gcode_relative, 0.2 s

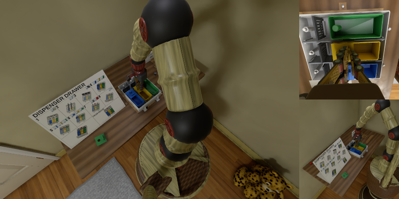R 458 -154 90, 0 0 -100, -100 -1 0, 5. Base. Camera 25 146 860, 36 -32 -87, -66 -75 0

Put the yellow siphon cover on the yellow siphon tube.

G91 G1 X-0.1 Y0.1 Z-0.4 A0.0 B0.0 C0.0 S19.9
